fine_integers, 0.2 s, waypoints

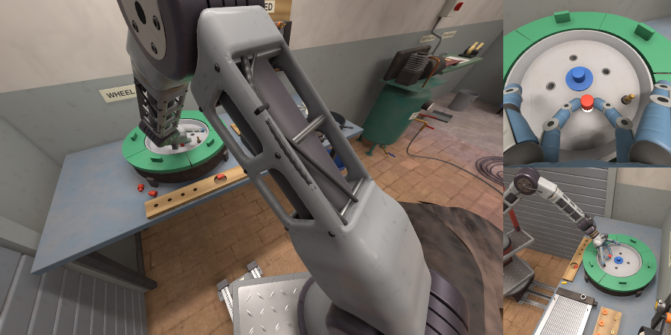R 928 420 118, 75 10 -65, 13 -99 0, 126, tips 18 -97 133, 18 99 132, -18 16 149, -18 -16 150. Base. Camera 303 181 551, 69 -8 -72, -11 -99 0
92786,42033,11843,-27975,-1855,-12884,12610,1842,-9717,13269,1842,9931,13220,-1842,1591,14917,-1842,-1642,14964,0,0,0

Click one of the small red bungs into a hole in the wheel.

92720,42020,11613,-27962,-1839,-12889,12610,1842,-9700,13216,1842,9874,13277,-1842,-112,14320,-1842,106,14357,16,4,3
